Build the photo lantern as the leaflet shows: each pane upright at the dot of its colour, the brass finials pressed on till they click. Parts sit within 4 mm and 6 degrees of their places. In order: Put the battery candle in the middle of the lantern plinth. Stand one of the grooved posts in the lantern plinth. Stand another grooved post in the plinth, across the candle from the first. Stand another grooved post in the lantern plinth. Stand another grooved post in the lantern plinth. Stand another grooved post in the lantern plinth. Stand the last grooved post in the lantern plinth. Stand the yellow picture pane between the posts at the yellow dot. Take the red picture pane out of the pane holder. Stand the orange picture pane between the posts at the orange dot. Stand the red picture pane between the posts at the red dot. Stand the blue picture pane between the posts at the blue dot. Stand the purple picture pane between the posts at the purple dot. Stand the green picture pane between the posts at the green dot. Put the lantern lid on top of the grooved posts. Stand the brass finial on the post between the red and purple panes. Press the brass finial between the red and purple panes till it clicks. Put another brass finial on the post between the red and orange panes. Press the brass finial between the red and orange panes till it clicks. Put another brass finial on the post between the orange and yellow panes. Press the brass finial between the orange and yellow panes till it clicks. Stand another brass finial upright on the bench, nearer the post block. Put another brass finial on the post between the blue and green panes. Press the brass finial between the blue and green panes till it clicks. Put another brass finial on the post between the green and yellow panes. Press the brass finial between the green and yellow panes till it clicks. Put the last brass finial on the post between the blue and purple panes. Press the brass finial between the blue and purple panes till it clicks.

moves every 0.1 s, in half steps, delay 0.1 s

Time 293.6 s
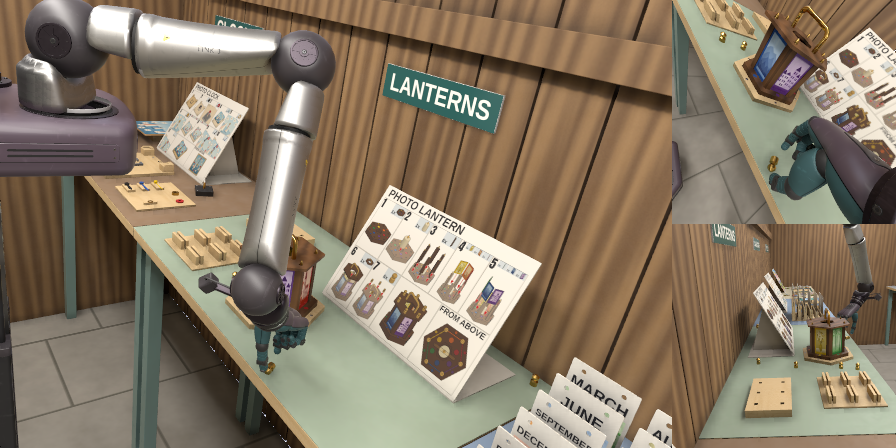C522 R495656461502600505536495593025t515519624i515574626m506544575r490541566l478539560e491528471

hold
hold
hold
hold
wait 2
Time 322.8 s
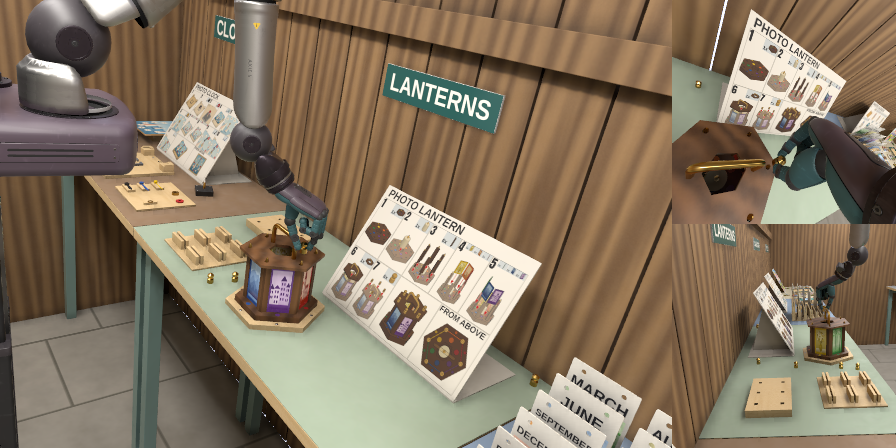C522 R502618505506600499599494509002t515534624i516557626m507544566r491540559l480538556e467481505

hold
hold
hold
hold
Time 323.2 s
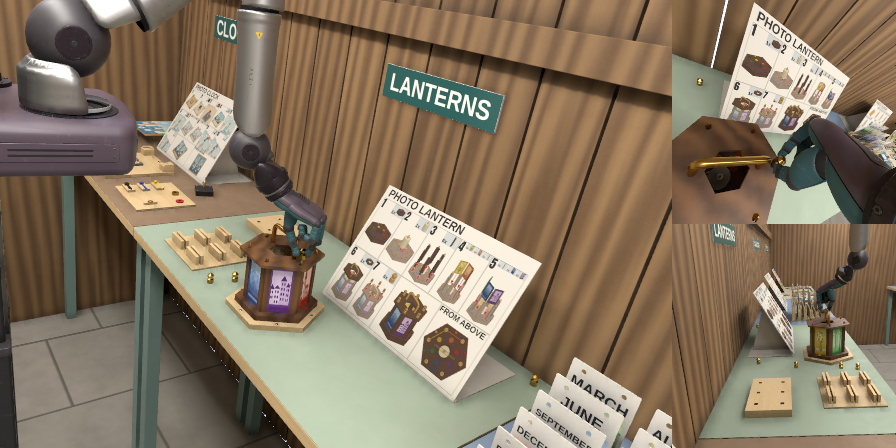C522 R502619505506600500599494509002t515534624i516557626m507544566r491540559l480538556e467482505

hold
R500498496
R502498496
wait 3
R498500496
R498502496
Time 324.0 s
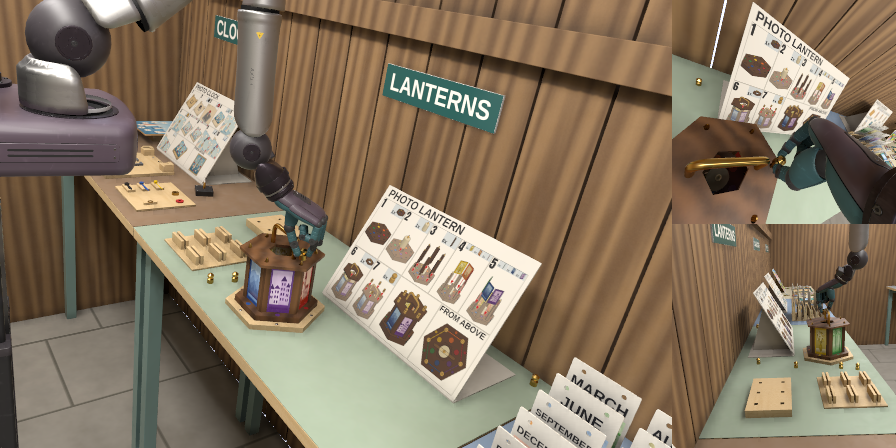C522 R503619504506600500599494509002t515534624i516557626m507544566r491540559l480538556e467482505

R498504496
R498504498
R498506498
R498508498
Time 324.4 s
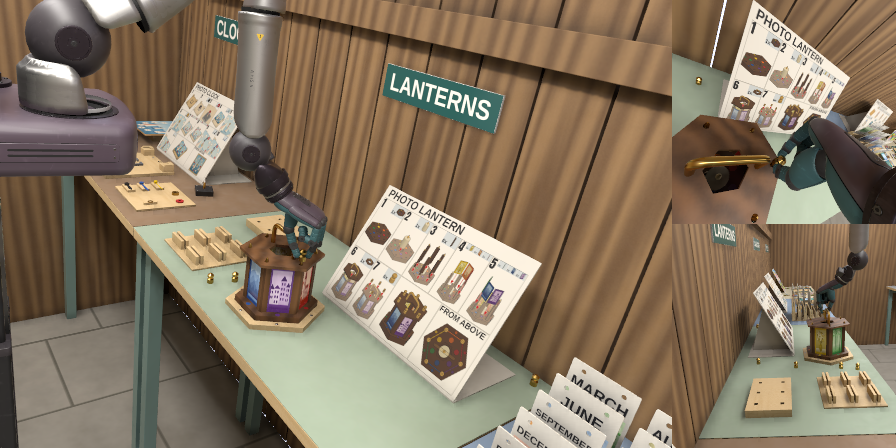C522 R503620504506600500599494509002t515534624i516557626m507544566r491540559l480538556e468483505

R500510498
R500510498
hold
hold
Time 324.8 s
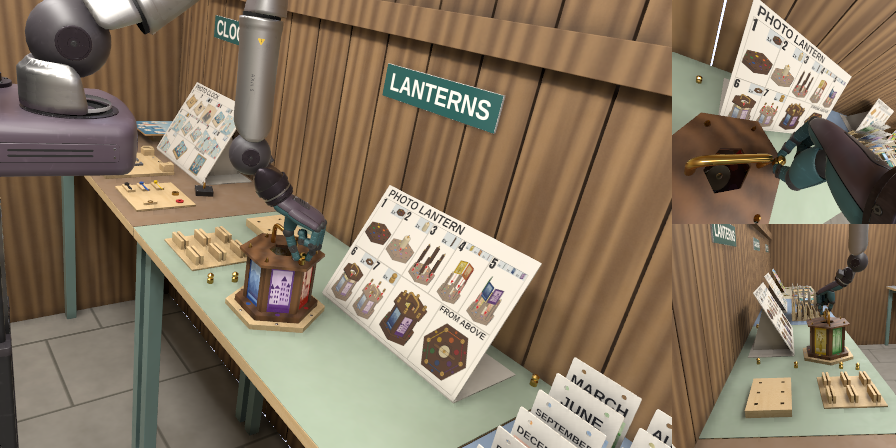C522 R503622504506600500599494509002t515534624i516557626m507544566r491540559l480538556e469484505

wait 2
Rt501507498i501494498l500500501
Rt500499500i500499500l500500501
Rt500498500i500502500l501500500
Rt500496500i499504500l501500500
Rt500493500i499509500m500500502r500500502l500500501
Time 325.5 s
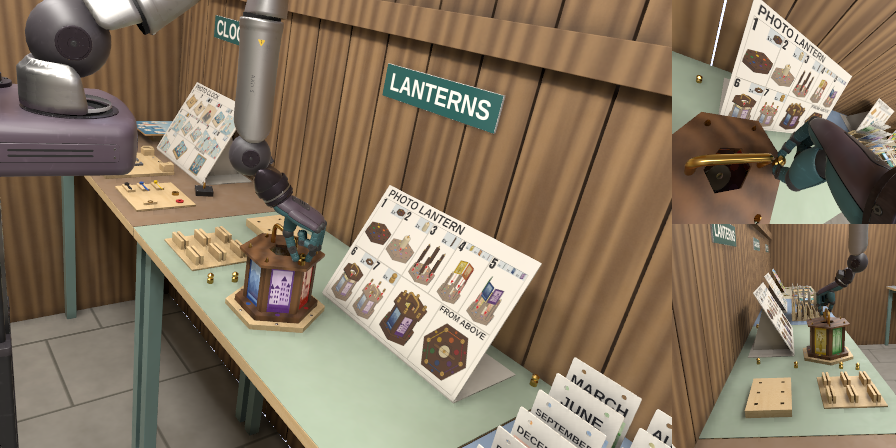C522 R503622504506600500599494509005t515532625i516559626m507544566r491540559l480538557e469485505

Ri499508500
Rt500498500r499501504l500501502
Ri500501500m500500502r499501504
Rl500501501
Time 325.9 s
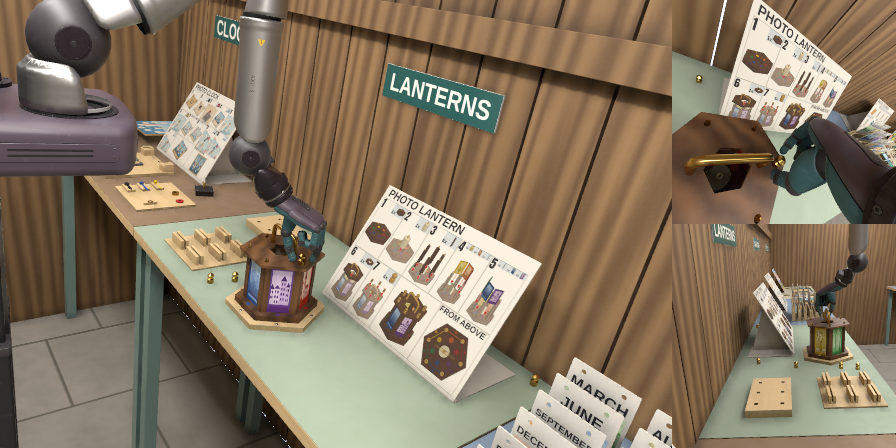C522 R503622504506600500599494509014t515527625i515567626m507544568r490540563l479538559e469484505

Rm499500502r500500502l500501501
R498494498m499500502r500500502
R498486498m500500502r500500502
R494478497m500500502
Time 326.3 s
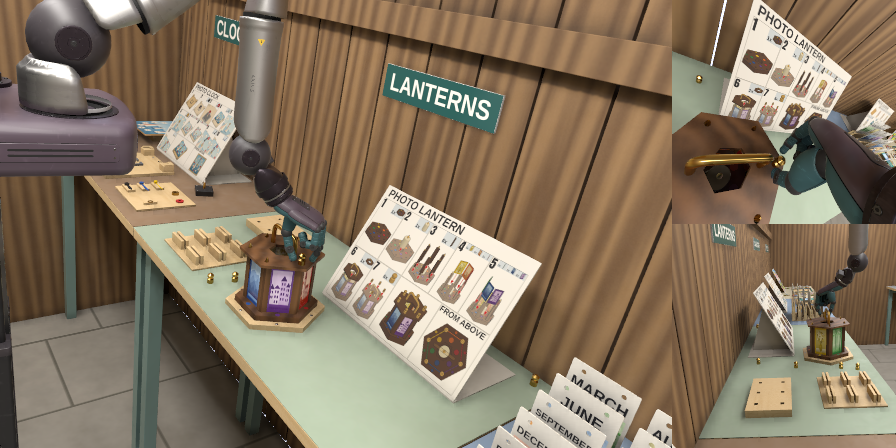C522 R503621504506600500599494509013t515527625i515567626m506544571r490540565l479539560e469484505

R488472497500500502500m500500502
R480472496m500500502
R474476496m500500502
R475488494
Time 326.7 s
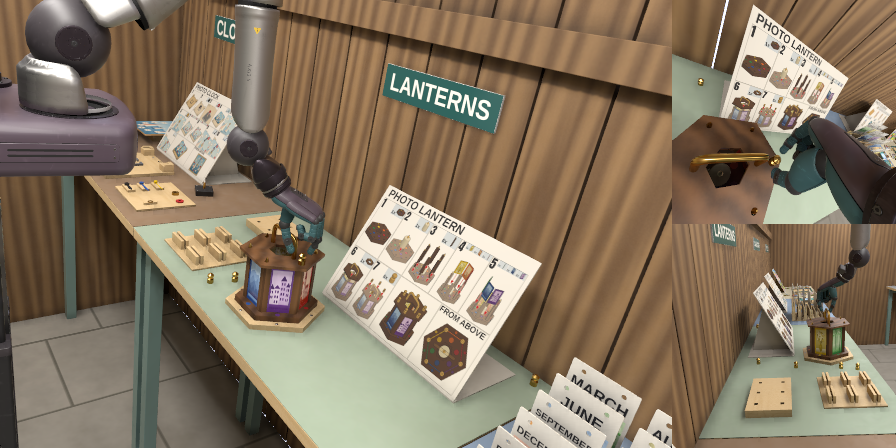C522 R499616504505600500599495509013t515527625i515567626m506544573r490540566l479539560e466479504

R482498496
R490506497
R494512499
R496516498
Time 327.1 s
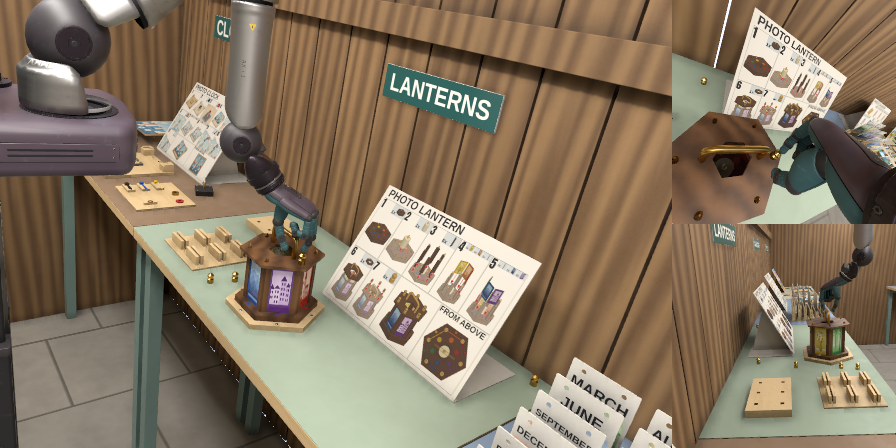C522 R498617504505600500599495509013t515527625i515567626m506544574r490540566l479539560e466479505

R498520498
R496522496
hold
R494512497i500501500
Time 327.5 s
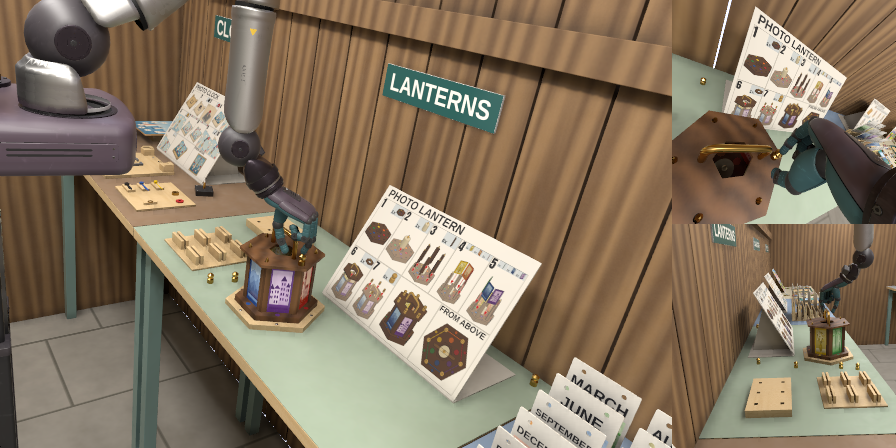C522 R498618504507600501599493509012t515527625i515565625m506544574r490540566l479539560e467481505

R494500497
R496492498i499502500
R500486498
R508486497
